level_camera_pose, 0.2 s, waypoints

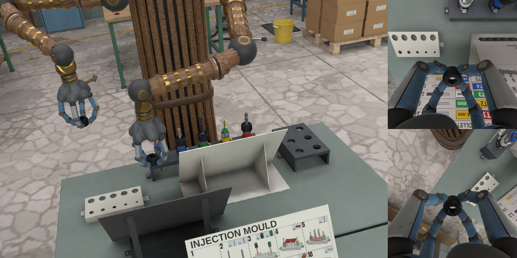R -529 755 1345, 1 100 0, 11 0 -99, 41, tips 0 -29 178, 30 0 178, 0 31 177, -30 0 178. L -237 839 1159, -1 100 -1, 52 1 85, 41, tips 0 30 177, 30 0 178, 0 -30 177, -30 0 177. Base. Camera 1884, -5 53 85, 100 10 0
R368689586501600500511500401041t500500500i500500500m500500500r500500500 L441710540499600499552501585041t500500500i500500500m500500500r500500500 B500500500

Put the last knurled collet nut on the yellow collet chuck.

R368689586501600500511500401026t500515493i478500489m501479489r521501489 L445699543500600500550500587026t500480489i468500482m501529484r530500483
